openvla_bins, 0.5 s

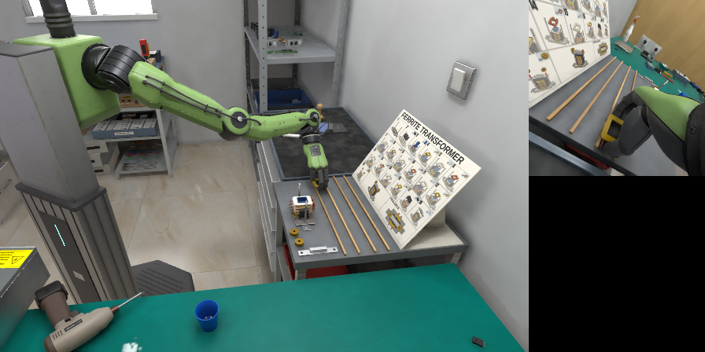R 196 21 1170, 7 84 53, 13 52 -84, 50, tips 15 13 125, 23 78 126, 6 78 126, -10 40 66. Base. Camera 1519, -1 -84 -54

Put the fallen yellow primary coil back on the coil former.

128 128 128 128 128 128 88 129 135 127 128 127 127 128 127 127 127 128 126 128 128 128
